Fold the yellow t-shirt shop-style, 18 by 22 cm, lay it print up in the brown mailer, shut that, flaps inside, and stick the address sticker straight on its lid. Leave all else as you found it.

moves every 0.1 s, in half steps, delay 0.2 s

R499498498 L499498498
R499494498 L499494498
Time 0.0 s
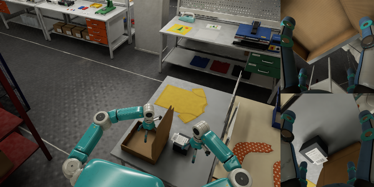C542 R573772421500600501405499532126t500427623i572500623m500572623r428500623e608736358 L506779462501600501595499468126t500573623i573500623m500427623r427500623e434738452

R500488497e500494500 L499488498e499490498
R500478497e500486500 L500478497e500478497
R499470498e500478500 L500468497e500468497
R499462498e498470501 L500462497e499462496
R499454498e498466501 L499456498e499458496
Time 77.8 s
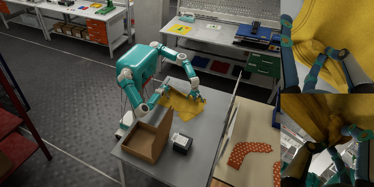C542 R556819634545531584412500548000t500496623i540500623m500509623r425500622e493794527 L615822585515598492453500412000t500504624i577500622m500490624r425500622e587760659

R490502490 L496502493
R492502489 L496502493
R492502489 L495502496
R492502490 L495502496
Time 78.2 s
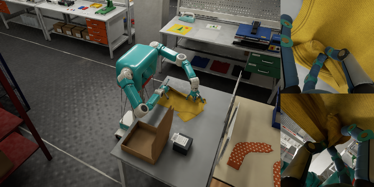C542 R555819631545531584412500548000t500496623i540500623m500509623r425500622e492793526 L614823584515598492453500412000t500504624i577500622m500490624r425500622e586760657

R494500494
hold
R498498501
hold
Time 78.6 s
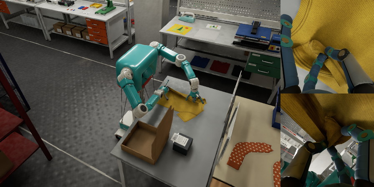C542 R554820630545531584412500548000t500496623i540500623m500509623r425500622e491792525 L614824583515598492453500412000t500504624i577500622m500490624r425500622e585761656

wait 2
Rt500530473m500460460
Rt500507492m500484489
Rt500489498m500508500
Rt500487499
Rt500484501m500510501
Rt500489502m500512502
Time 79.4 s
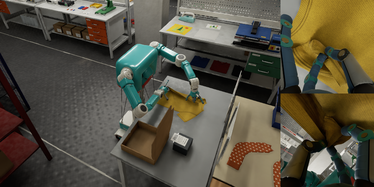C542 R554820630545531584412500548005t500490621i540500623m500509621r425500622e491792525 L614824583515598492453500412000t500504624i577500622m500490624r425500622e585761656

Rm500509501
hold
hold
hold
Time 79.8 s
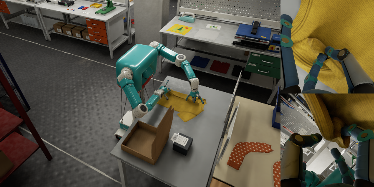C542 R554820630545531584412500548031t500477623i540500623m500521623r425500622e491792525 L614824583515598492453500412000t500504624i577500622m500490624r425500622e585761656

hold
hold
R492496490
R487496480
R483496473
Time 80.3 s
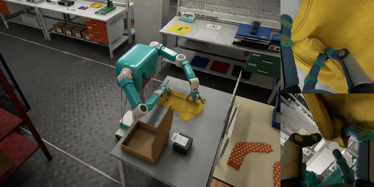C542 R553820629545531584412500548033t500477623i540500623m500523623r425500622e490791524 L614824583515598492453500412000t500504624i577500622m500490624r425500622e585761656

R480494468
R480490463491500505500e489446472
R482482460481500511500
R489474458472500515500 L498498501
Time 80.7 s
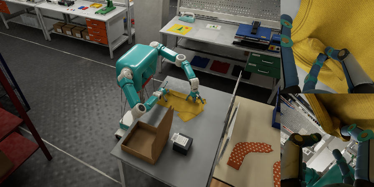C542 R550819622545534583412500548033t500477623i540500623m500523623r425500622e487783519 L614824583515598492453500412000t500504624i577500622m500490624r425500622e585761656

R491470459470500516500
R493470463468500517500
R494472464468500517500e525400500
R495476466468498517500e523408504
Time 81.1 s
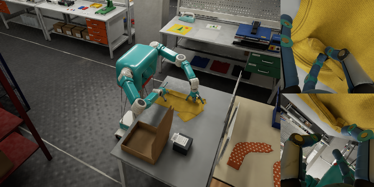C542 R548814613540556573412500548033t500477623i540500623m500523623r425500622e489765515 L614824583515598492453500412000t500504624i577500622m500490624r425500622e585761656

R496478468468498517500e522420511
R494478469468500517500e519430514
R494478473468500517500
R496482477472500515500
